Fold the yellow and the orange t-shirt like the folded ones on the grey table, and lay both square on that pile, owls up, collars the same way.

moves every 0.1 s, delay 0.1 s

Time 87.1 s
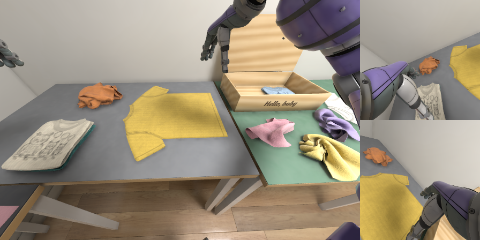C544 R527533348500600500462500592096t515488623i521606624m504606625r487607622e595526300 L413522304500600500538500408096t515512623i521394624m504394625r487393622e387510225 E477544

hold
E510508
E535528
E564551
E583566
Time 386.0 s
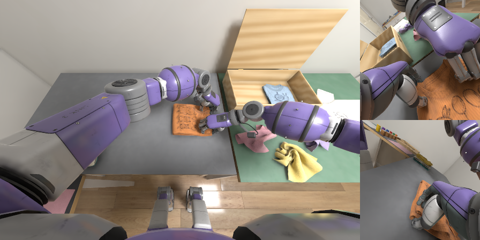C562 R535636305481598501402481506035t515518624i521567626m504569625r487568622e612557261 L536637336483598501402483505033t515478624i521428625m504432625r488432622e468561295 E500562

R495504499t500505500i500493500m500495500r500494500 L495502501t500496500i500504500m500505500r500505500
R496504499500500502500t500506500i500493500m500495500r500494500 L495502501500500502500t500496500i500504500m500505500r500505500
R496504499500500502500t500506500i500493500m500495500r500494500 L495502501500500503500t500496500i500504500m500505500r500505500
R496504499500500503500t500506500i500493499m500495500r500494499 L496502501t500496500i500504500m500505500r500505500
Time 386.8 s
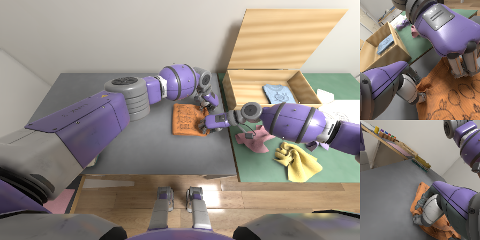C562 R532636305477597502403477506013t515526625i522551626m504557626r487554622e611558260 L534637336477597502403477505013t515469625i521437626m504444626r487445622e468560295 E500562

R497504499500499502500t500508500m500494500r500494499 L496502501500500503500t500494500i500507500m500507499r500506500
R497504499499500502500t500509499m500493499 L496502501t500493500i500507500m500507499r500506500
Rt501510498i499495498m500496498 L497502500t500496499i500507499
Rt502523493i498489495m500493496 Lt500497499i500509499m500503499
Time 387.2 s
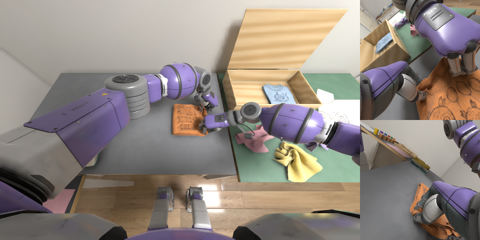C562 R531636305474597502404474506007t514529626i522548625m504552627r487549622e611560260 L533637336475597502403475505007t515468626i521443627m504449627r487452622e469559296 E500562

Rt504534487i497483492m501490495
Rt505537484i497481490m501489494 Li499508498
Lt501486497m501505498
Lt502474492i498512495m501509496
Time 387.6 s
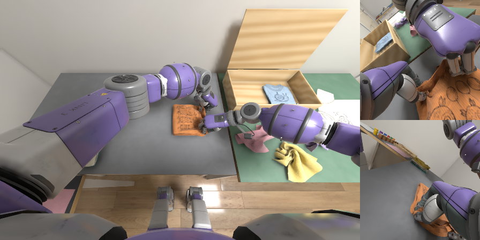C562 R530636305474597502404474505002t514532625i521548625m503551625r487548622e610560260 L533637336475597502403475505006t515470626i521448626m503449627r487453622e468559296 E500562

Rm502490495 Lt504463484i498519491m501512493
Lt504462483i498521490m501514493
hold
Li498522490
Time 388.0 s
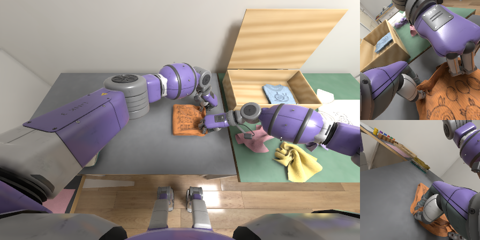C562 R530636305474597502404474505002t514533625i521548625m505551625r487549622e610560260 L533637336475597502403475505002t515465625i521447626m505449627r487453622e468559296 E500562

Lm499514492
hold
hold
Lt504464483
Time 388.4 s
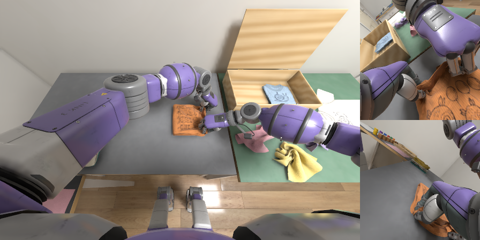C562 R530636305474597502404474506002t514533625i521548625m505551625r487549622e610560260 L533637336475597502403475505001t515465625i521447626m501450627r487453622e468559296 E500562

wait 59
R499499498 L498497501
R498495498499499499500 L497492501
R497490499e503491505 L496488501500500499500
R496487500500500498500 L495487500500500498500
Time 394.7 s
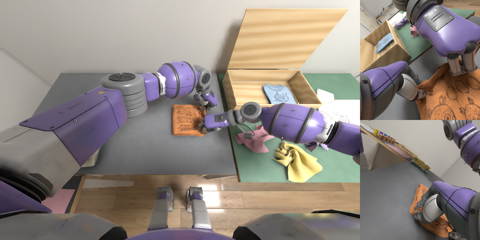C562 R530635304475597501403475505002t514533625i521548625m505551625r487549622e611559260 L532635336474597501403474505001t515465625i521447626m501450627r487453622e467558297 E500562

R495484500 L494485501
R494482501500500498500 L494482501500500499500
R492481501499500498500 L492481501499500498500
R490480501 L490479501
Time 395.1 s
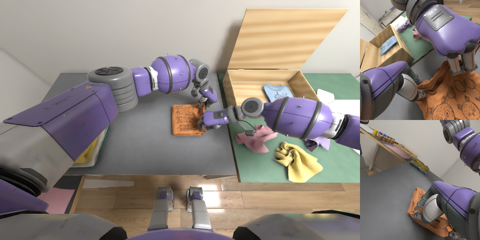C562 R528628305477597502403477505002t514533624i521548625m505551625r487548622e612555262 L530628336477597502403477505001t515464625i521447626m501450627r487453622e461555299 E500562

R488479501500500498500 L488479501500500498500
R487477500500500498500 L488477500500500498500
R487477500500500498500 L487478500e479487504
R488479501 L488480501499500498500
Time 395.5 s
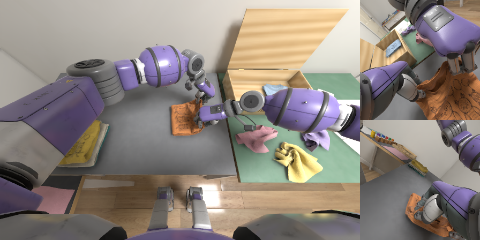C562 R523619305480598501402480505002t514533624i521548625m505551625r487548622e612551265 L525619336480598502402480505001t515464625i521447627m501450627r487453622e452552301 E500562

R492487501500500499500 L492487501
hold
L500499500
hold
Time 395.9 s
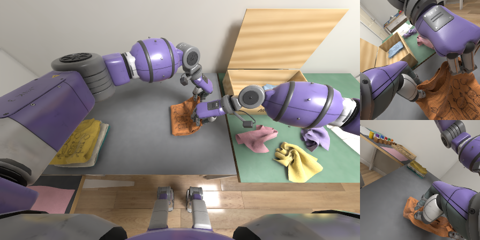C562 R520614305481598501402481505002t514533624i521548625m505551625r487548622e612549267 L522614337481598501402481505001t515464625i521447627m501450627r487453622e447549301 E500562

L500500500
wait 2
R493491500500500499500 L493492501500500499500
R486482501500500498500e495492512 L486483501500500498500
R480478501500499497500e492490517 L480477502500499498500
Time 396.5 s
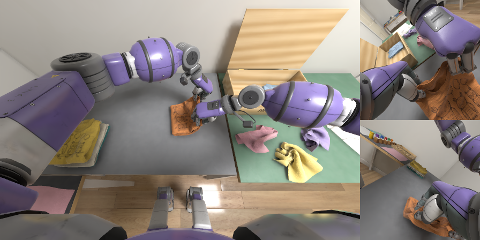C562 R519613305481598501402481505002t514533624i521548625m505551625r487548622e611549268 L521613337482598501402482505001t515464625i521447627m501450627r487453622e445549302 E500562

R479478501499499497500 L478478501500499498500
R479478501 L479478501500499497500
R480479501500500498500 L480479501
R483480501500499497500 L481480501499500498500
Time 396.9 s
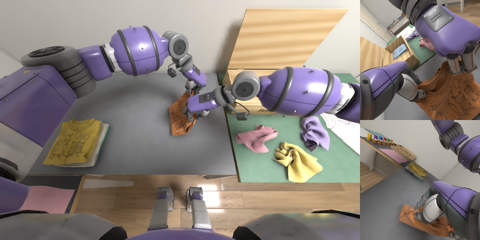C562 R511604306485599501401485505002t514533624i521548625m505551625r487548622e608545275 L513604337485599501401485504001t515464625i521447627m501450627r487453622e435545301 E500562

R485480502 L483481502499499498500
R488481501500498498500 L486482502499497498500
R491483501500497498500 L488483502500496498500
R494483502501495498500 L488483501500494498500
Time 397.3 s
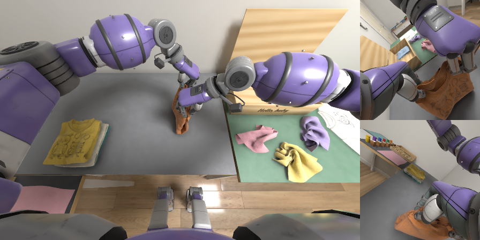C562 R505596306488599500401488503002t514533625i521548625m505551625r487548622e603543280 L506596338488599500401488502001t515464625i521447627m501450627r487453622e428542300 E500562

R496484502501493499500 L487484501500492498500e483490496
R497484502502491499500 L487485502500491498500
R499486502502490498500 L487486502500490499500
R500486503502490498500 L487486501500489499500
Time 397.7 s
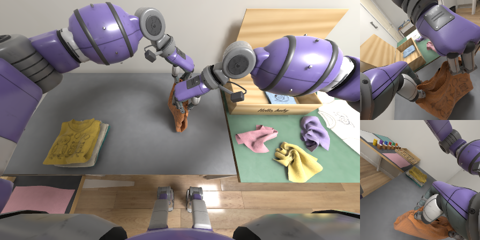C562 R503588307490600502401491492002t514533625i521548625m505551625r487548622e600539285 L500588338491600499401491490001t515464625i521446627m501450627r487453622e419538297 E500562

R500487502501490499500 L488487501500488499500
R501487502502490500500 L489488501500489499500
R501488503502491500500e496491505 L490487501500489499500
R502489503502492499500 L491488500500490499500
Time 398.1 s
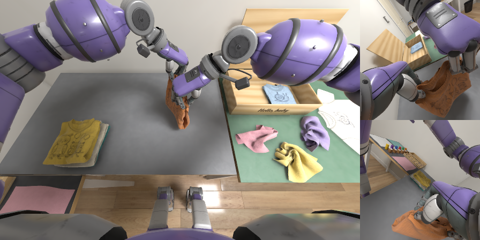C562 R504583308492600503403492479001t514533625i521548625m505551625r487548622e599538286 L496584339493600498403492476001t514464625i521446627m501450627r487453622e415536295 E500562

R501489503501492499500 L492490500500491499500
R501490503501492500500 L492491500500491499500
R502490503501493500500 L492490500500491499500
R502491503502493500500 L493490499501491500500
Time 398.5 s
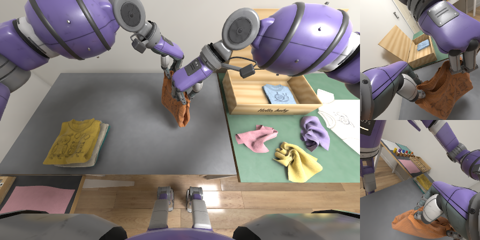C562 R504579309492600504406493467001t515533625i521548625m505551625r487548622e597535288 L493579339494600497407494463001t514464625i521446627m501450627r487453622e410534293 E500562

R502491503502493500500 L493491499501492500500
R502492503502493500500 L493492499500491500500
R502492504501493500500 L494493500500491500500
R503493504501493500500 L495493500500491500500
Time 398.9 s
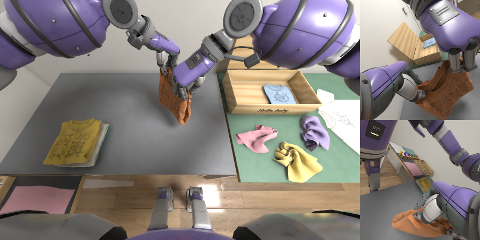C562 R505575311491599506409494458001t515533625i521548625m505551625r487548622e596534290 L490575338495600498412495452001t514464625i521447627m501450627r487453622e407532291 E500562

R503494504501494500500 L496494499500492500500e495493497
R502497502501496500500 L497496499
Rm500490495 L499499499500498500500
L500500500
